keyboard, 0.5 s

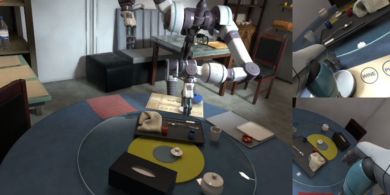R -63 351 1457, 0 100 0, 16 0 -99, 119, tips 21 -14 152, 30 130 154, 6 130 155. L 326 768 1489, 0 100 -1, -6 1 100, 92, tips 22 -2 153, 30 -114 155, 6 -114 154. Base. Camera 794, 4 43 90, 100 -9 0

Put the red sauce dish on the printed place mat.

L> r35 s1 x1
